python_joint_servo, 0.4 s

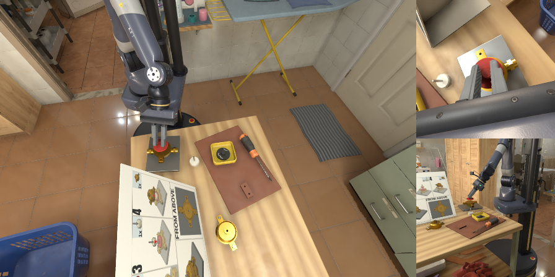R joints -36 17 114 -55 29 -95, 448 172 950, 61 -5 -79, -7 -100 0, 17. Torso joints 462. Base. Camera 774 362 1507, -53 -3 -84, -7 100 0
arm.servo_j([-0.625, 0.303, 1.997, -0.953, 0.504, -1.664])
arm.gripper.move(0.017)
torso.move(0.462)
base.move(0.000, 0.000, 0.000)

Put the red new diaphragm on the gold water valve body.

arm.servo_j([-0.625, 0.339, 2.009, -1.027, 0.479, -1.582])
arm.gripper.move(0.014)
